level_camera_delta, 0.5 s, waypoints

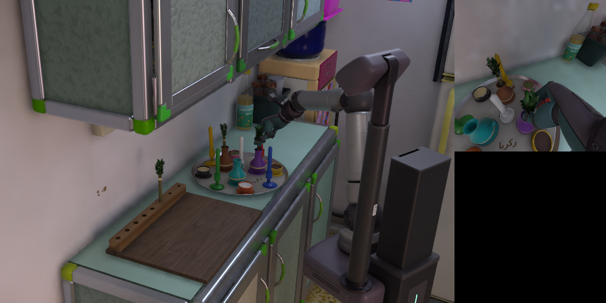R 145 853 1981, -42 85 -30, -37 14 92, 4, tips 15 36 126, 24 53 126, 6 57 125, -10 41 60, -21 40 55. Base. Camera 976, 1 41 91, 100 -3 0

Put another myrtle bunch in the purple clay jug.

R500503500500500500513t500494500i501509499m500505500r500498503l500499503
